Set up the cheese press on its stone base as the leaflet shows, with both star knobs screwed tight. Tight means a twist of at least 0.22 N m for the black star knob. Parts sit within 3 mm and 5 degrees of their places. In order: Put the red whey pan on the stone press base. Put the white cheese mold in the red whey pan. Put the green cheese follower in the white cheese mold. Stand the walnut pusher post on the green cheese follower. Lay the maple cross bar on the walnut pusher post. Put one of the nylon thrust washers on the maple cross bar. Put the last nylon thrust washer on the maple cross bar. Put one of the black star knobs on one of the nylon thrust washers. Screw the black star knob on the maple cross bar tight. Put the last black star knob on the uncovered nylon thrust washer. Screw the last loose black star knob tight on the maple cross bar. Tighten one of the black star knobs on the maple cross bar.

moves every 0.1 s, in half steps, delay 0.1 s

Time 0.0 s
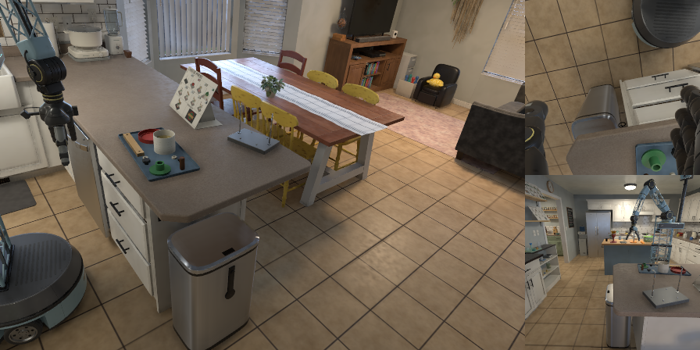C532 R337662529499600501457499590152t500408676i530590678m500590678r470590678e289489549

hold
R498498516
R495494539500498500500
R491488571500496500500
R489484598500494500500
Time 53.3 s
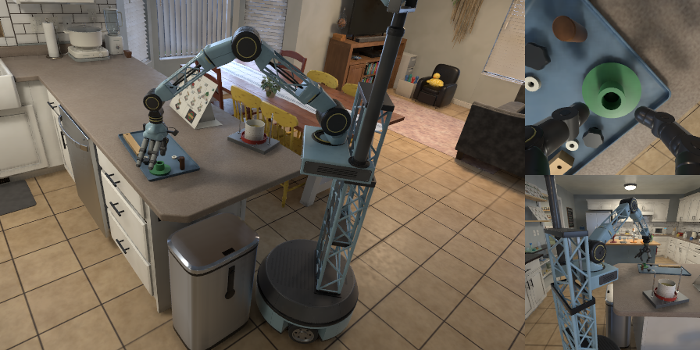C532 R399710610501600500476500403055t500459676i530625657m500538678r470624658e492573611

R501500502
hold
R501502502
R501512502
R503524503
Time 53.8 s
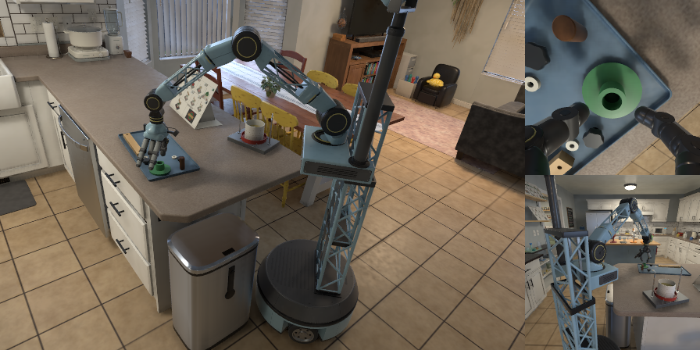C532 R399711611500600500476500403055t500459676i530625657m500538678r470625657e492573611

R503534501
R501536502
R501528502
R500516500
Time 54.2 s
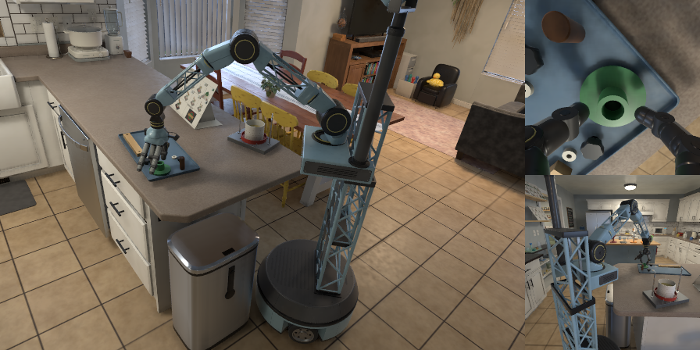C532 R399717611500600500476500403055t500459676i530625657m500538678r470625657e490576611

hold
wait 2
Rt500501500m500499500
Rt500505500m500495500
Rt500508500m500492500
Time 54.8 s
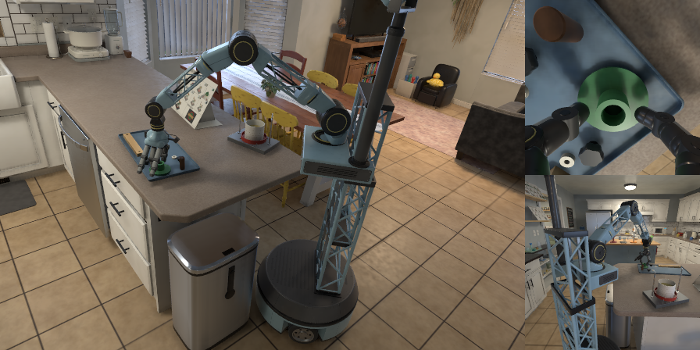C532 R399719611500600500476500403055t500459676i530625657m500538678r470625657e489577611

Rt500511500m500490500
Rt500502500m500498500r500499500
Rt500505499i500498502m500492498r500497503
Rt500511497i500494505m500483495r500493506
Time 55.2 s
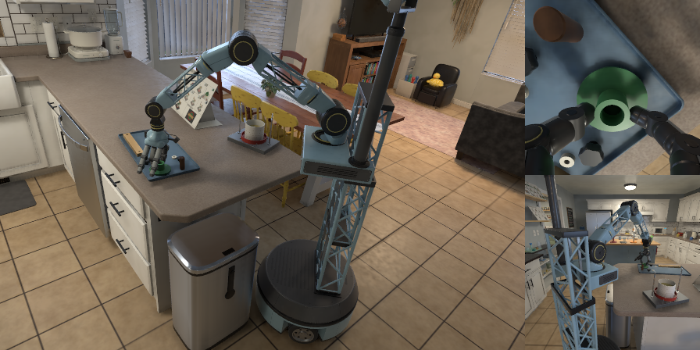C532 R399719611500600500476500403039t500467676i530625657m500530678r470624657e490577611

Rt500515496i500492507m500478493r500493506
Ri500492506m500481494r500491507
R500494500t500515496i500492506m500480494r500493505
R500484500i500492506r500496503
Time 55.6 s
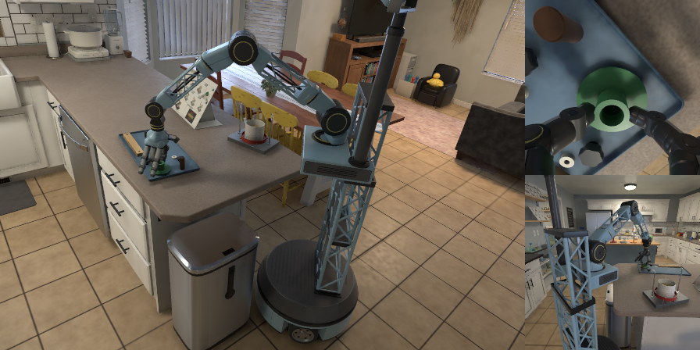C532 R399719611500600500476500403035t500469675i530617663m500528677r470614666e489577611

R503464501t500514496i500492505r500499501
R506444504i500492505m500479493
R514418512e534452499
R524404522i500493504r500499500
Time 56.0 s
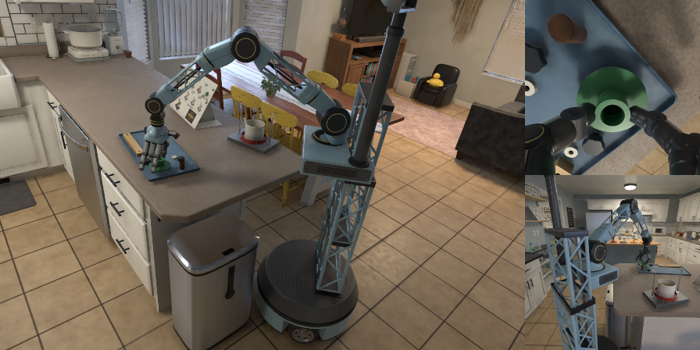C532 R400712611500600500476500403035t500469675i530607670m500528677r470608670e492573612

R541402537500504500500
R558414552500506500500
R573432565499508498500i500496502r500495503
R581448570501510497500r500493504
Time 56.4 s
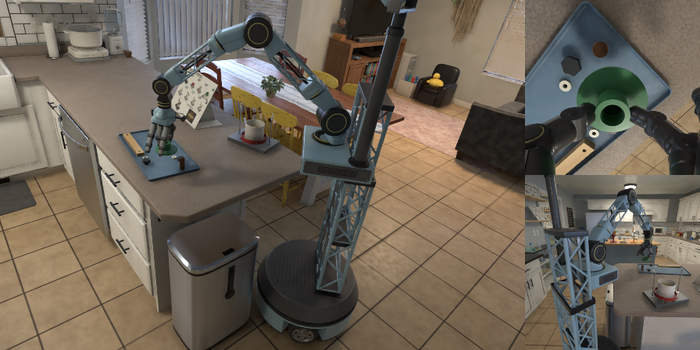C532 R406695617499600500474500403035t500469675i530601674m500528677r470607670e505558615

R586466577501510497500
R589478578499510498500
R590486582499510498500i500498501r500497501
R590490582501510497500
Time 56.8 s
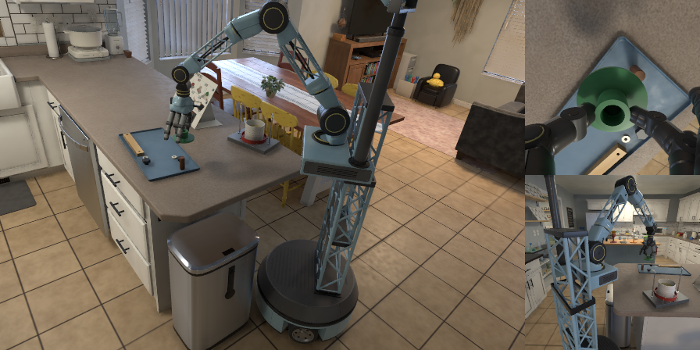C532 R426684635499600500467500406035t500469675i530598675m500528677r470601674e519545622

R589492580501510497500r500497501
R589492580499510498500r500496501e550468521
R590490582499510498500
R589490580502510499500
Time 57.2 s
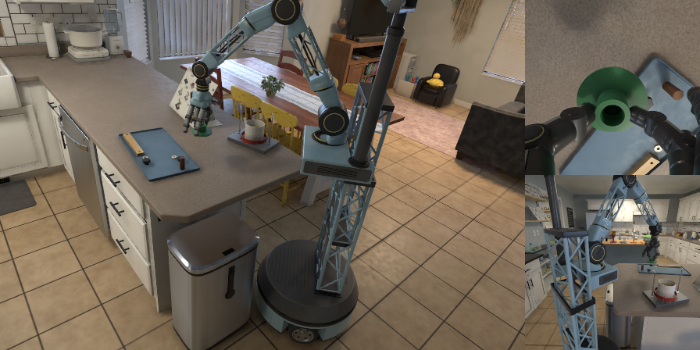C532 R446682652499600500460499408035t500469675i530597676m500528677r470596675e531537628

R591492579502510499500
R591492579501510497500
R589492580501510497500
R589492580499512498500
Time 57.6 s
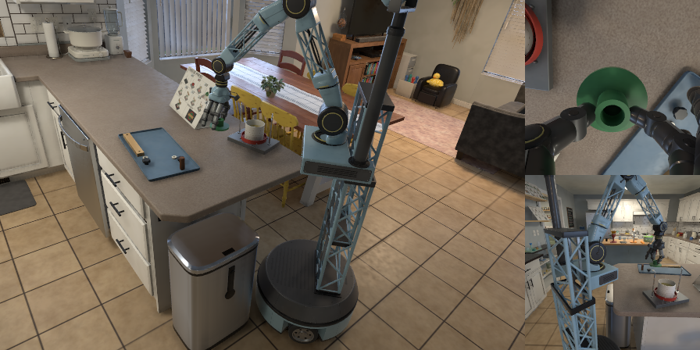C532 R466681670499600500453500412035t500469675i530597676m500528677r470594676e542532633

R592492581499512498500
R590490582502510499500
R589492580502510499500
R591492577501510497500
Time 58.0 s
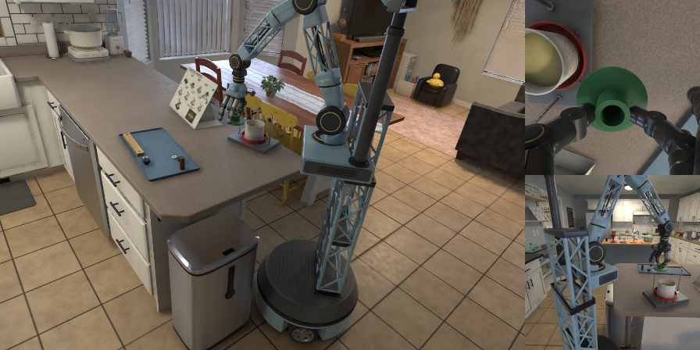C532 R486679687499600500446499416035t500469675i530597676m500528677r470594676e552528638

R589496578
R583502574499504498500
R562520556500504500500
R539536536502502499500
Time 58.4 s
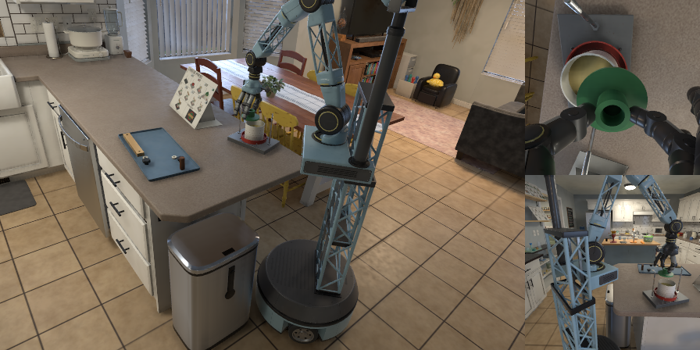C532 R505678704499600499442499419035t500469675i530597676m500528677r470594676e559527643

R518534516
R506522504
R502510499
hold
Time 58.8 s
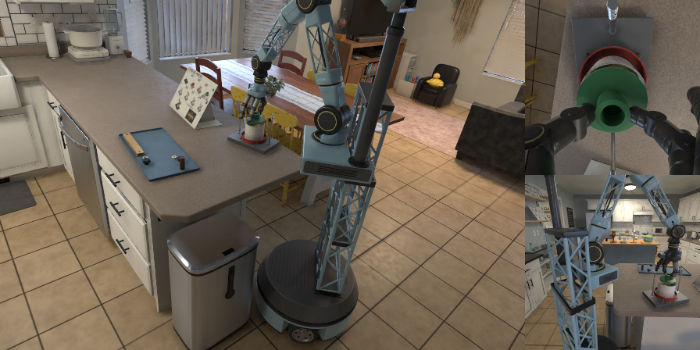C532 R510684709500600500441500419035t500469675i530597676m500528677r470594676e556529648

hold
hold
R498504501
R497510499497500499500
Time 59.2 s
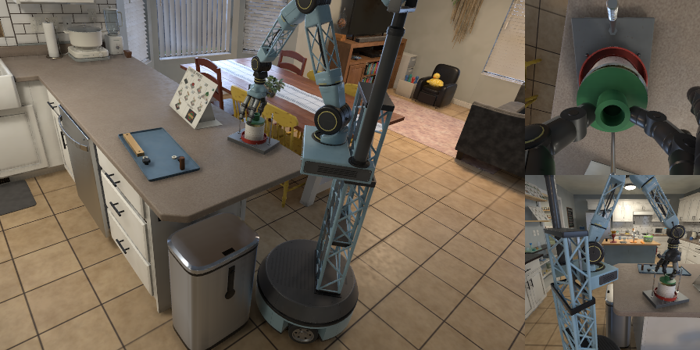C532 R510685709500600500441500419035t500469675i530597676m500528677r470594676e556529648

R497514499
R498516501
R500518500e482510508
R500520500498500501500e482510508
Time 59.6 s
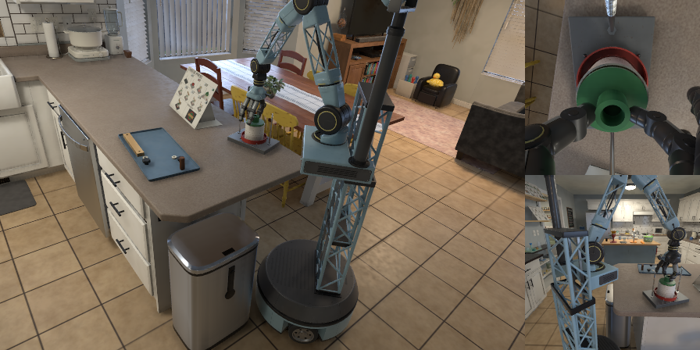C532 R510689709500600499441499419035t500469675i530597676m500528677r470594676e554530650

R500520500e487510510
R503520501
R502520499
R500518500
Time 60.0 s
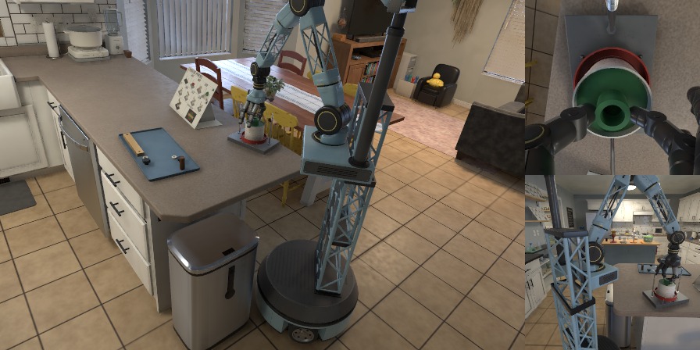C532 R510693709500600498441498419035t500469675i530597676m500528677r470594676e550532652

R498516501
R500512500
hold
R500500500
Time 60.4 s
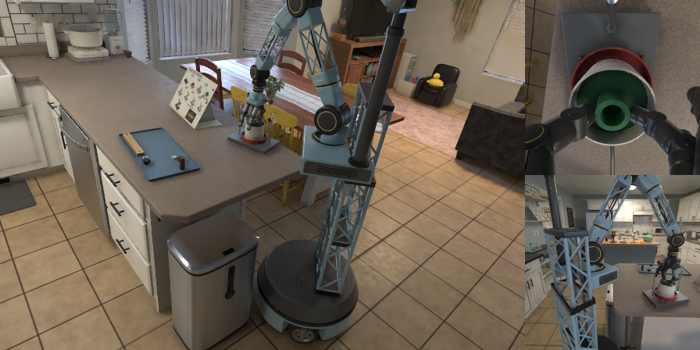C532 R510697709500600498441498419035t500469675i530597676m500528677r470594676e548534654

hold
R500500500
Rt500510497m500484495
Rt500503499m500494499
R500500500500502500500t500499500m500501500
hold
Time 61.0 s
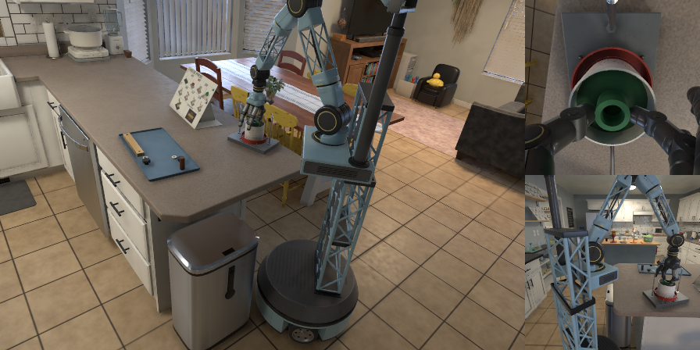C532 R510697709500600498441498419037t500469675i530597676m500529678r470594676e548534654

Rt500499500
Rt500499500m500501500
Rt500497500i500502499m500503500r500502499
R500496500t500493500i500510494m500506500r500511495
R499486498t500494500i500516490r500516491
R496470495t500496500i500516490r500520488
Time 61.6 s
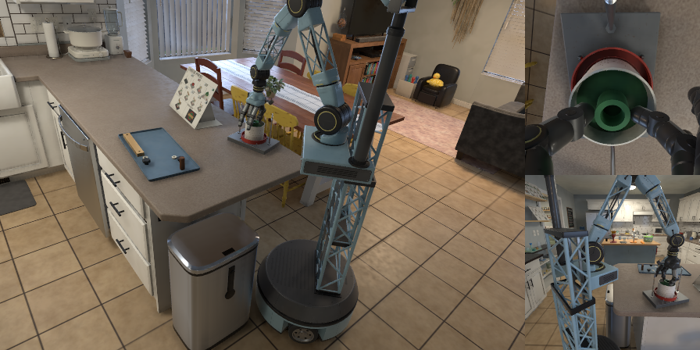C532 R510696709500600498440498420044t500465676i530599675m500533678r470598675e548534654

R490458487i500517488r500518488
R465458463i500512491r500514490
R439468437i500509493
R421484418r500504497
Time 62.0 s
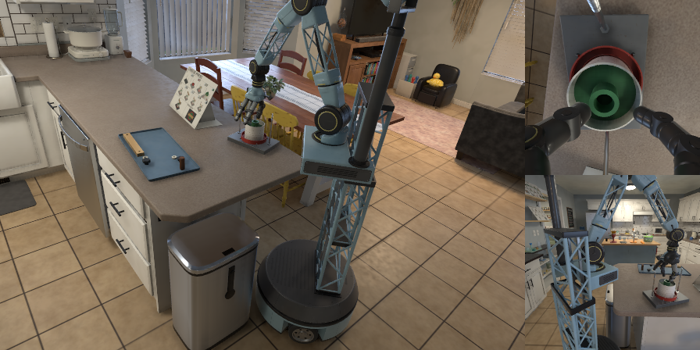C532 R506689705500600498440498420051t500461676i530620661m500536678r470620661e552530648

R415498410i500502498r500502498
R414502408r500501499
R414502408499500503500
R414502408i500501499
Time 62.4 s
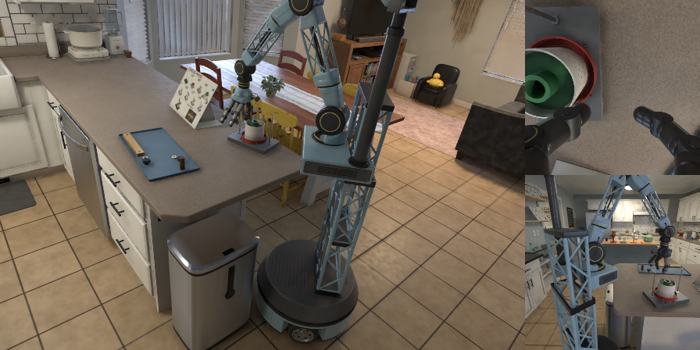C532 R489687686501600499440499420051t500461676i530624658m500536678r470624658e547530639

R415502410
R413502410e461514464
R412502409e459516463
R414502408497498503500e459518465
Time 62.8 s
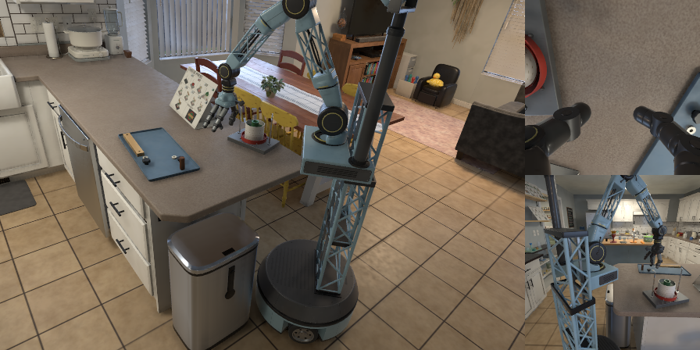C532 R470687667500600499440499420051t500461676i530624657m500536678r470624657e540533632

R414502408
R414502408
R414502408
R415502410
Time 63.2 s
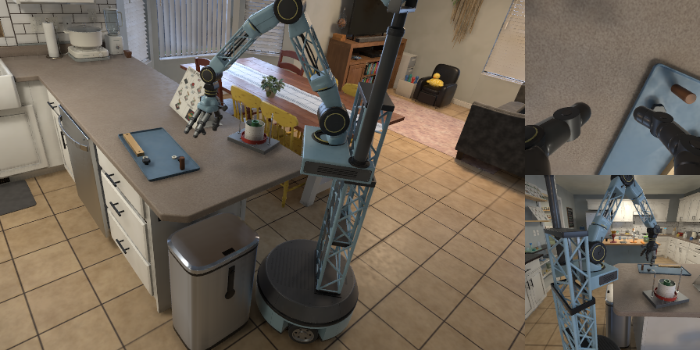C532 R451688647499600498441498420051t500461676i530624657m500536678r470624657e530537623

R416506412499500503500
R419524415
R424544421
R447564444
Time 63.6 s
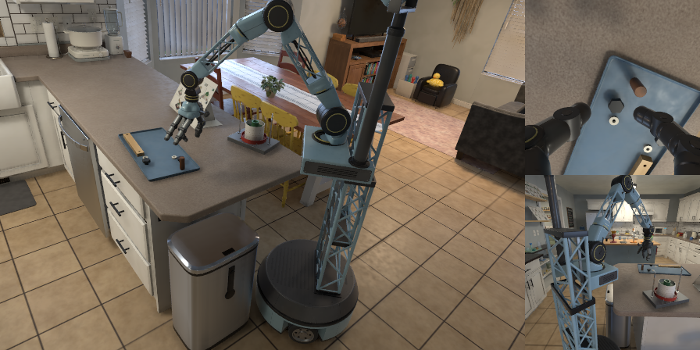C532 R432690627499600498440498420051t500461676i530624657m500536678r470624657e519545615

R473572472e453542485
R492556490e469528493
R498532501e485514500
R502514504
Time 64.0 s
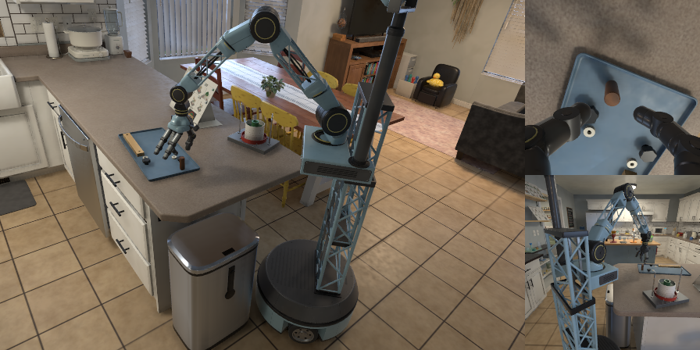C532 R424704619499600498441498420052t500461676i530624657m500536678r470624657e508554611

hold
hold
hold
R500516500t500501500m500499500
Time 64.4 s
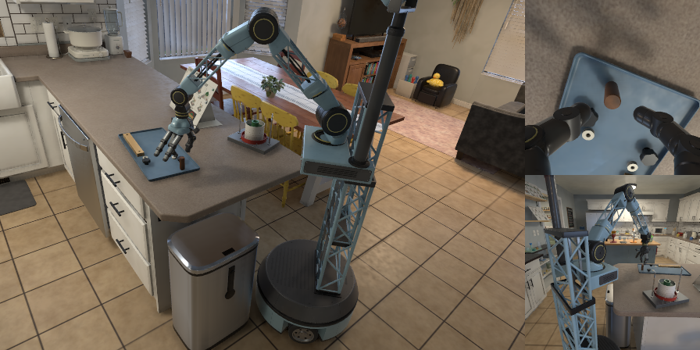C532 R424705619498600498441497420052t500461676i530624657m500536678r470624657e508555611

R500532500t500504500m500496500
R498542501
R500542500t500504500m500496500
R500532500t500501500
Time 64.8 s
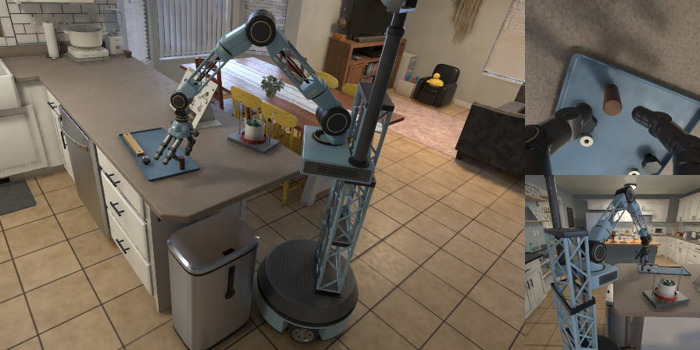C532 R424711619498600498441497420046t500464676i530624657m500534678r470624657e505558611

R500520500t500506499i500496503m500491498r500496503
Rt500502500i500501500m500499500r500501500
Rt500504499i500499501m500495499r500500501
Rt500500501i500502498m500503501r500503498
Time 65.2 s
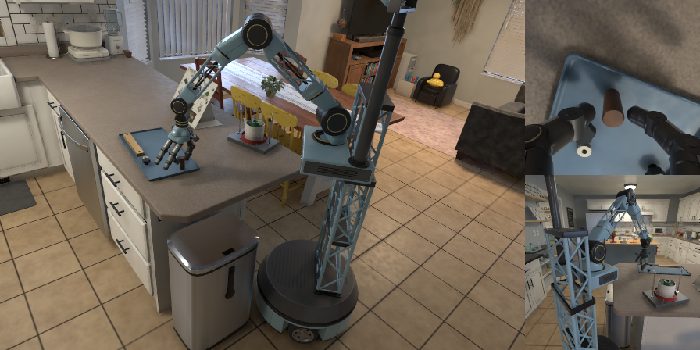C532 R424716619498600498441497420037t500468675i530622659m500528677r470622659e502561612

hold
Rt500500501m500501501
Rt500504500m500496500
Rt500508500m500492500
Rt500510500m500489500
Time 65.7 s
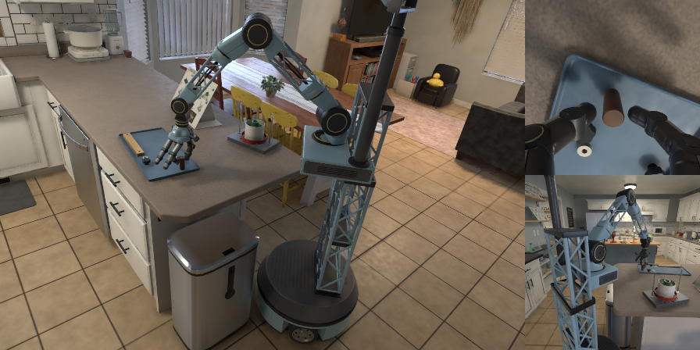C532 R424716619498600498441497420037t500468676i530624657m500529678r470625657e502560612

Rt500502500m500498500
Rt500507498i500498502m500492497r500498502
Rt500503499i500500501m500496499r500499500
Rt500508498i500497503m500488497r500497503
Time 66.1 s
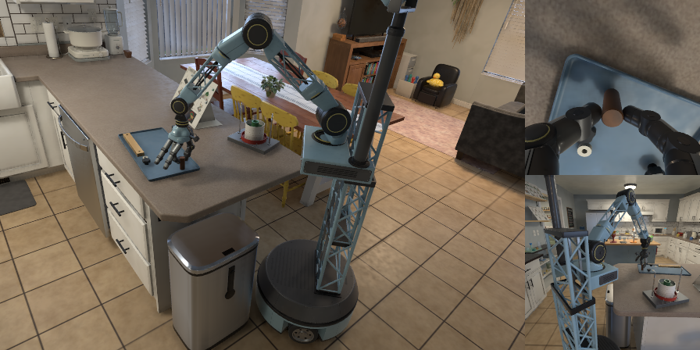C532 R424716619498600498441497420023t500475676i530624657m500522678r470625657e502560612

Rt500513496i500493506m500481494r500494505
Rt500514495m500479492r500492506
R500494500t500514495i500492506r500491507
R503484501i500492506r500492506
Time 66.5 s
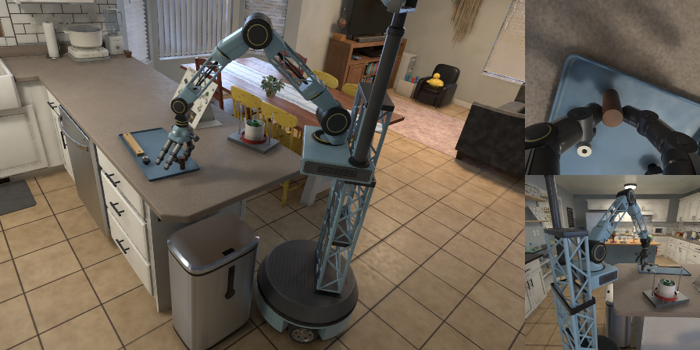C532 R424716619498600498441497420018t500477675i530619662m500519677r470617663e502560612

R507464506i500492506m500479492r500492505
R515448515i500492505
R538442540i500492505r500495503
R561446563500502500500i500492505r500493504
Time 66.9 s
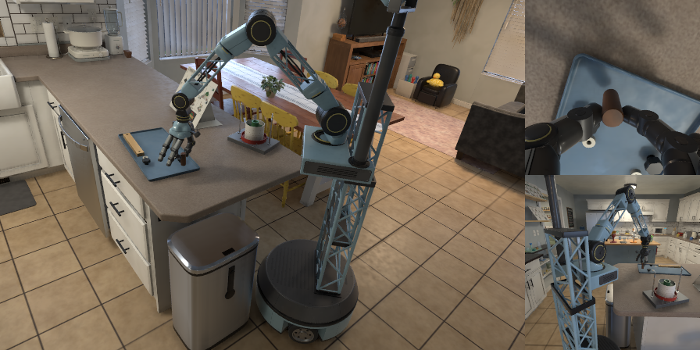C532 R426709621498600498441497420018t500477675i530609669m500519678r470607670e507556613

R575454581i500492505r500493504e558448536
R582462587499504498500e558454536
R582468587499506498500e557458539
R582468589i500499500m500479491r500498501e559460538
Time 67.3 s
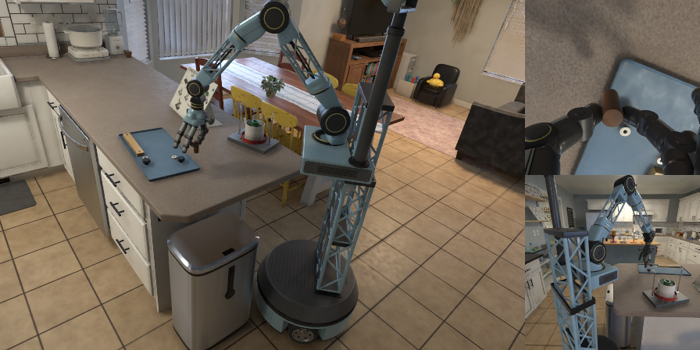C532 R441699636497600498439496420018t500477675i530600674m500519678r470600674e520544620

R585466590499504498500e558462536
R584466588501504497500
R582466587501504497500i500497501r500498501
R582466589501504497500
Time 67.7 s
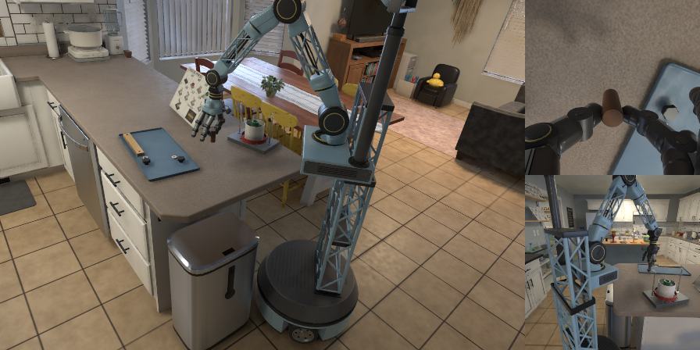C532 R457692653497600497437496422018t500477675i530599675m500519678r470599675e533536628

R584466588499506498500
R584468588
R582466587502504499500
R582466587502506499500
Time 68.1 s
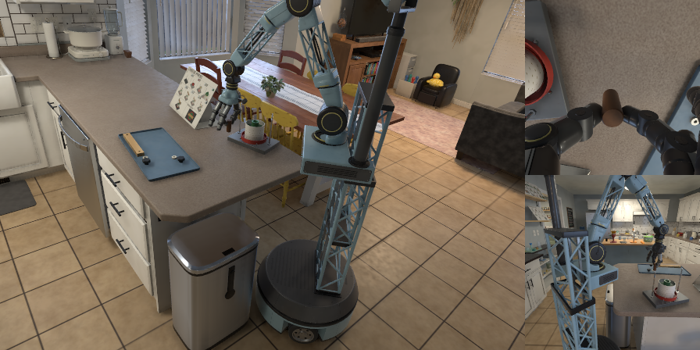C532 R477684675497600497435496424018t500477675i530596676m500519678r470597676e546530635

R584466588
R584468588501504497500
R582470587501504497500
R578476583
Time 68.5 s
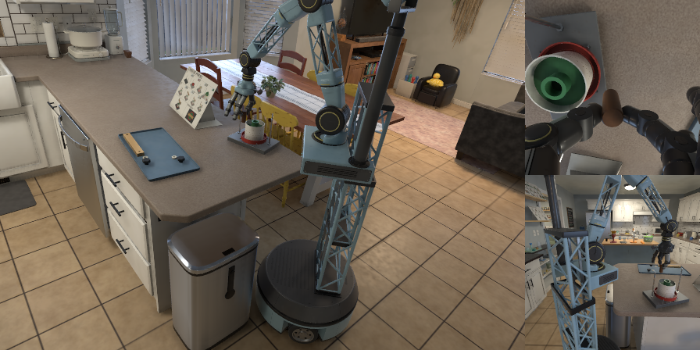C532 R496677694497600497432496427018t500477675i530596676m500519678r470597676e558526639

R563500567501502497500
R543524547
R521530524
R506522508
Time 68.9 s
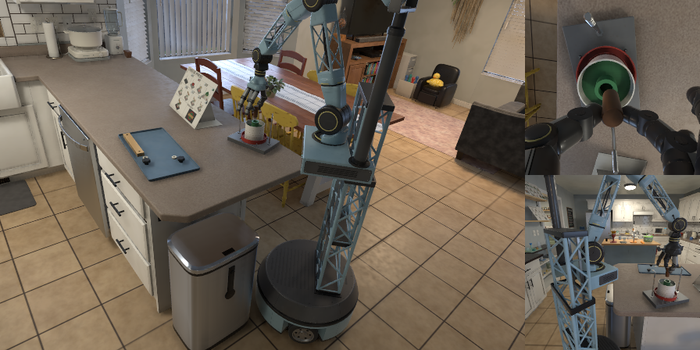C532 R509676708497600497431496428018t500477675i530596676m500519678r470597676e561526644

R500510500
hold
hold
hold
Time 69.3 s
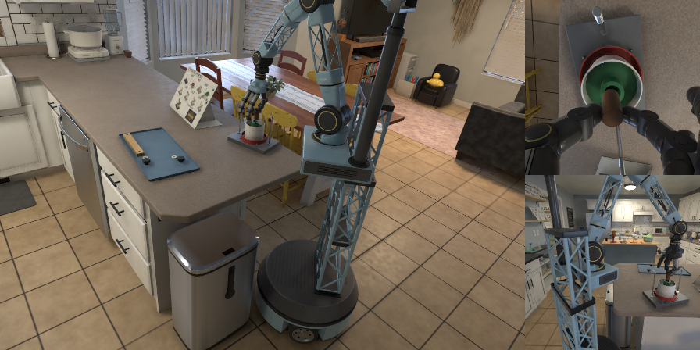C532 R510679709498600497431497428018t500477675i530596676m500519678r470597676e559527645

R500506500
R498512501498500501500
R498518501496500502500e482508510
R498524501
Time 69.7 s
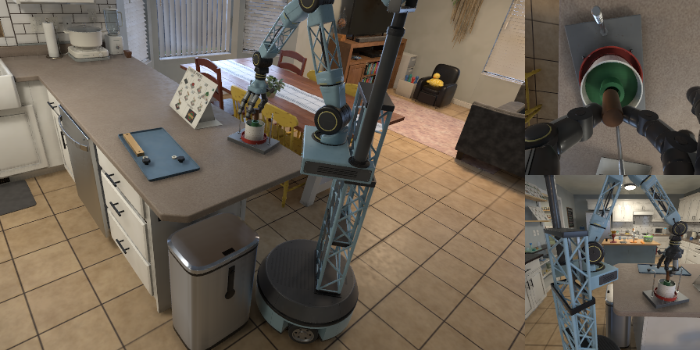C532 R510680709498600497431496428018t500477675i530596676m500519678r470597676e558528646

R497528499
R500526500
R503522501
R500516500
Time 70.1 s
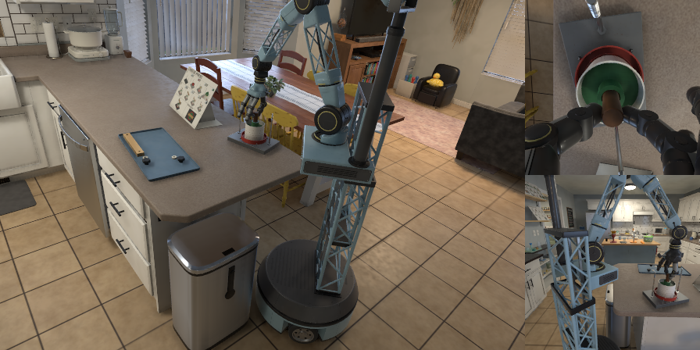C532 R510686709497600496431495428018t500477675i530596676m500519678r470597676e554530649

R500508500
hold
hold
hold
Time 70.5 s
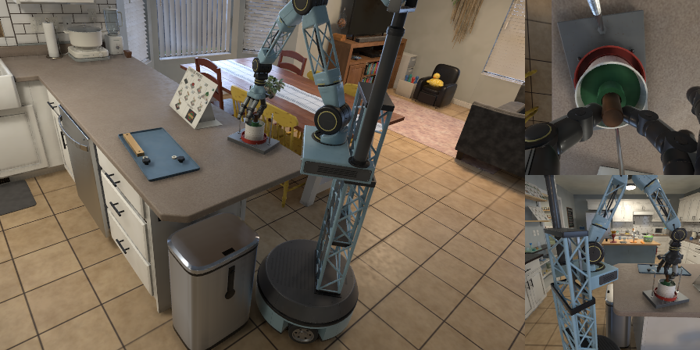C532 R510688709497600496431495428018t500477675i530596676m500519677r470597676e553530650

Rt500513496i500499500
Rt500502502i500503498m500491498r500504498
Rt500476508i500514492m500518506r500513492
Rt500452507i500520488m500549506r500516490
Rt500441500i500523486m500561503r500521485
